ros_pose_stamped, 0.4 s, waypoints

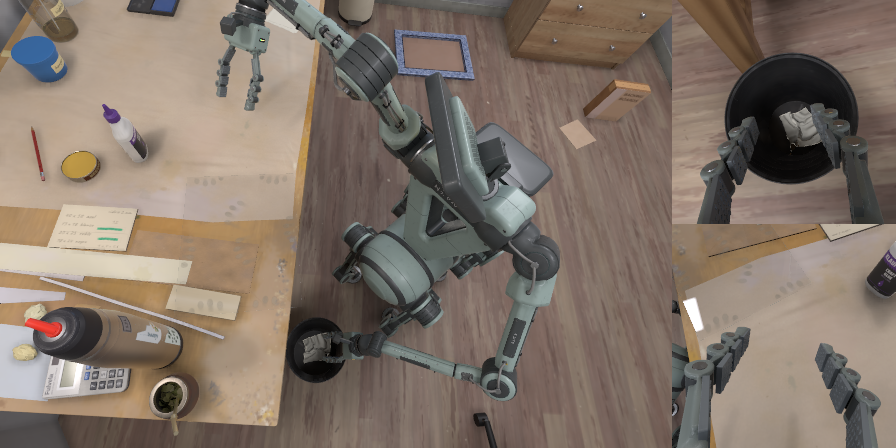R 376 -517 1044, 57 27 -77, 25 -96 -15, 76. L 522 42 381, 42 -38 -82, -67 -74 0, 62. Camera 631 47 1682, -32 -24 -92, -75 66 8
right_pose: {position: {x: 0.3764, y: -0.5171, z: 1.0436}, orientation: {x: -0.936, y: -0.098, z: -0.318, w: 0.111}}
right_gripper: {position: 0.0757}
left_pose: {position: {x: 0.5224, y: 0.0423, z: 0.3812}, orientation: {x: 0.891, y: -0.345, z: 0.277, w: 0.107}}
left_gripper: {position: 0.0615}

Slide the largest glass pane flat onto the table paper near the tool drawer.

right_pose: {position: {x: 0.4163, y: -0.4721, z: 1.0236}, orientation: {x: -0.920, y: -0.245, z: -0.284, w: 0.115}}
right_gripper: {position: 0.0401}
left_pose: {position: {x: 0.5074, y: 0.0556, z: 0.4592}, orientation: {x: 0.890, y: -0.346, z: 0.276, w: 0.108}}
